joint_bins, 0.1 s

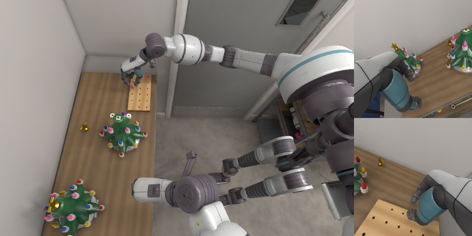R joints 28 50 -2 101 50 -71 23, 687 -486 117, 4 19 -98, 99 -16 1, 7, tips 21 39 153, 24 78 155, 9 54 93. L joints 110 49 -98 125 56 -72 80, 621 83 275, 0 -7 -100, -100 9 -1, 30, tips 22 -23 153, 22 -93 155, 9 -54 93. Torso joints 540. Base. Camera 614 178 995, -14 -44 -88, -99 12 10

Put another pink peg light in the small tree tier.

126 127 130 124 128 131 128 16 128 128 128 128 128 128 128 128 128 128 128 128 128 128 128 128 65 128 128 128 128 128 128 128 128 128 128 128 128 128
